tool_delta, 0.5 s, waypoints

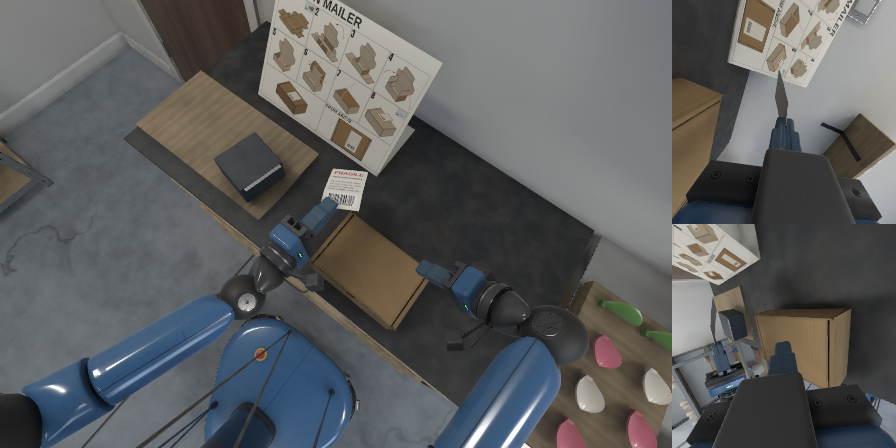R 202 574 105, -49 70 51, 58 70 -41, 0. L 14 541 217, 64 4 76, -15 -97 18, 0. Base. Camera 726, 5 95 32, 100 -5 0

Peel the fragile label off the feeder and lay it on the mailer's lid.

R500500500500500500501 L444480484519472504499 B500501500
